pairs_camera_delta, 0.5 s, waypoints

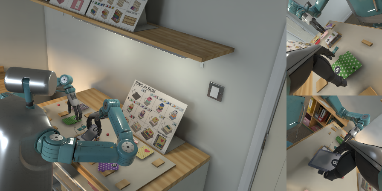R -269 191 1611, -14 91 40, -68 -38 62, 71, tips 14 4 124, 21 91 125, 4 88 125. L -430 121 1832, -7 90 44, -67 -37 64, 88, tips 15 5 124, 21 -98 126, 4 -98 126. Base. Camera 1005, 8 -89 -44

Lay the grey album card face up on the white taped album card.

R: position x=+106 y=+82 z=-143 rotation rx=-10.6 ry=-2.8 rz=+9.1 grip=-15 thumb thumb_x=+0 thumb_y=+6 thumb_z=+0 index index_x=+0 index_y=-6 index_z=+0 middle middle_x=+0 middle_y=+0 middle_z=+0 | L: position x=+0 y=+1 z=+0 rotation rx=+0.0 ry=+0.0 rz=+0.1 thumb thumb_x=+0 thumb_y=+0 thumb_z=+0 index index_x=+0 index_y=+1 index_z=+0 middle middle_x=+0 middle_y=+0 middle_z=+0 | base forward=+0 left=+0 turn_left=+0.0
